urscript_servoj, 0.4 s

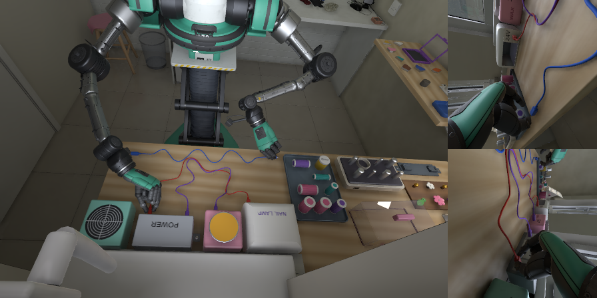R joints 61 37 -66 69 103 -32 -109, 673 -131 38, 72 7 -69, -10 100 0, 0, tips 17 36 124, 21 57 125, 7 45 63, -11 43 56, -22 42 51. L joints 45 57 -72 124 1 -99 51, 426 293 37, -2 67 -74, -100 -3 0, 13, tips 15 -27 124, 15 -67 125, 6 -44 74, -10 -40 66, -21 -39 60. Torso joints 229. Base. Camera 934 36 730, -59 7 -80, 0 100 9
servoj([1.0665, 0.6419, -1.1455, 1.1962, 1.7893, -0.5572, -1.9069]) # right
rq_move(255) # right
set_thumb([0.017, 0.036, 0.124]) # right
set_index([0.021, 0.057, 0.125]) # right
set_middle([0.007, 0.045, 0.063]) # right
set_ring([-0.011, 0.043, 0.056]) # right
set_little([-0.022, 0.042, 0.051]) # right
servoj([0.7866, 1.0022, -1.2589, 2.1592, 0.0168, -1.7340, 0.8978]) # left
rq_move(220) # left
set_thumb([0.015, -0.027, 0.124]) # left
set_index([0.015, -0.067, 0.125]) # left
set_middle([0.006, -0.044, 0.074]) # left
set_ring([-0.010, -0.040, 0.066]) # left
set_little([-0.021, -0.039, 0.060]) # left
set_torso([0.229])
set_base([0.000, 0.000, 0.0000])

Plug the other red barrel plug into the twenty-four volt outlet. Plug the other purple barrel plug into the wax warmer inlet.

servoj([1.0652, 0.6483, -1.1458, 1.2078, 1.7851, -0.5534, -1.9009]) # right
set_thumb([0.017, 0.056, 0.117]) # right
set_index([0.020, 0.038, 0.117]) # right
set_ring([-0.011, 0.043, 0.055]) # right
set_little([-0.022, 0.041, 0.051]) # right
servoj([0.7867, 1.0021, -1.2586, 2.1583, 0.0174, -1.7329, 0.8975]) # left
rq_move(221) # left
set_index([0.015, -0.066, 0.125]) # left
set_middle([0.006, -0.043, 0.074]) # left
set_base([0.000, 0.000, 0.0004])
